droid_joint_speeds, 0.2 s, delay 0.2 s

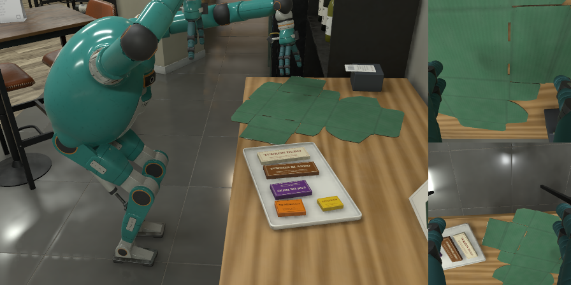R joints 148 84 -65 111 130 -116 -18, 377 -224 1072, 0 0 -100, 0 100 0, 126, tips 0 -75 146, 12 74 147, -12 74 147. L joints 122 45 -63 58 89 -88 -73, 699 88 893, 19 -21 -96, 42 90 -12, 126, tips 0 75 145, 12 -74 147, -12 -74 147. Torso joints 306. Base. Camera 599 -1519 1487, -11 86 -50, 99 11 -3

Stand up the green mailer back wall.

[-0.02, 0.01, 0.00, 0.02, 0.00, 0.02, 0.00, 0.00, 0.000, 0.000, 0.000, 0.000, 0.000, 0.000, 0.000, 0.000, 0.000, 0.06, 0.06, -0.09, -0.08, -0.09, -0.04, -0.01, 0.00, 0.000, 0.000, 0.000, 0.000, 0.000, 0.000, 0.000, 0.000, 0.000, 0.007, 0.000, 0.000, 0.00]
